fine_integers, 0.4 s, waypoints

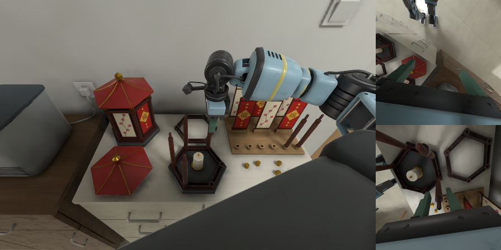R 451 -262 167, 0 0 -100, 92 -39 0, 38. L 270 226 372, 0 0 -100, 0 100 0, 110. Base. Head -23 46. Camera 109 -31 578, 64 -27 -72, -39 -92 0
45103,-26217,16659,26175,17354,-18,3771,26961,22615,37154,29,-31396,-34,11000,0,0,0,-3962,7979

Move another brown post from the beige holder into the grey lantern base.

44110,-28859,16659,26175,17351,-12,3771,26961,22617,37178,28,-31395,-33,11000,-9,-6,0,-3940,7974
